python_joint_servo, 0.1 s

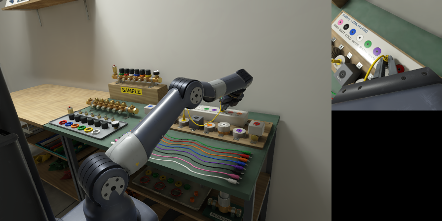R joints 18 69 20 36 79 -74, 778 -94 944, 37 48 -79, 79 -61 0, 12. Torso joints 431. Base. Camera -235 -432 1362, 77 53 -37, 54 -84 -8
arm.servo_j([0.308, 1.197, 0.357, 0.621, 1.371, -1.283])
arm.gripper.move(0.012)
torso.move(0.431)
base.move(0.000, 0.000, 0.000)

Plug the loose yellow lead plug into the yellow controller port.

arm.servo_j([0.306, 1.198, 0.350, 0.614, 1.376, -1.276])
arm.gripper.move(0.000)
